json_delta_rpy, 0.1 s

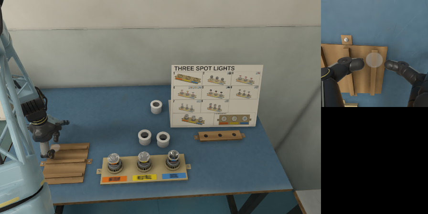R 574 202 30, 0 0 -100, 100 -1 0, 41, tips 0 -33 158, 30 125 157, 0 31 160, -30 125 157. Base. Camera -16 -194 873, 69 -7 -72, -8 -100 2

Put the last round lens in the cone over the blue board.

{"arm": {"position": {"x": 0.2, "y": 0.0, "z": -2.0}}}
